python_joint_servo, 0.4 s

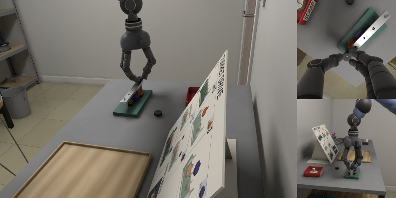R joints 124 7 -121 95 -61 31 -22, 763 83 904, 0 0 -100, -95 -32 0, 15, tips 0 -21 177, 15 16 178, -15 18 178. Torso joints 505. Base. Camera 796 -805 1282, -1 88 -48, 100 -4 -8
arm.servo_j([2.170, 0.127, -2.119, 1.663, -1.058, 0.541, -0.385])
arm.gripper.move(0.015)
arm.move_thumb(0.000, -0.021, 0.177)
arm.move_index(0.015, 0.016, 0.178)
arm.move_middle(-0.015, 0.018, 0.178)
torso.move(0.505)
base.move(0.000, 0.000, 0.000)

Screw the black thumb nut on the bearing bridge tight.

arm.servo_j([2.097, 0.158, -2.006, 1.648, -1.194, 0.482, 0.400])
arm.gripper.move(0.001)
arm.move_thumb(0.000, -0.009, 0.173)
arm.move_index(0.015, 0.009, 0.175)
arm.move_middle(-0.015, 0.011, 0.175)
torso.move(0.504)
